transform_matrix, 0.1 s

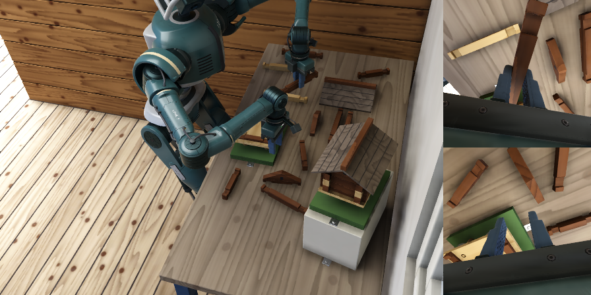R 425 -150 128, -1 0 -100, -7 -100 0, 36. L 373 184 133, 0 0 -100, 89 -45 0, 17. Base. Camera 924 -1248 1359, -38 59 -71, 88 47 -8
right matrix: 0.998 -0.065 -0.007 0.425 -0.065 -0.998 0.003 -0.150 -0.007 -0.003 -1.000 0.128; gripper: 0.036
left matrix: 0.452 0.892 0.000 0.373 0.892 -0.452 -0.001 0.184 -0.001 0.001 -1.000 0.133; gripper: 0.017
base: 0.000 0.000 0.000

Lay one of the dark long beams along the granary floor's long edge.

right matrix: 0.995 -0.099 -0.006 0.448 -0.099 -0.995 0.004 -0.184 -0.007 -0.003 -1.000 0.123
left matrix: 0.299 0.954 -0.002 0.368 0.954 -0.299 0.000 0.128 -0.001 -0.001 -1.000 0.137; gripper: 0.000
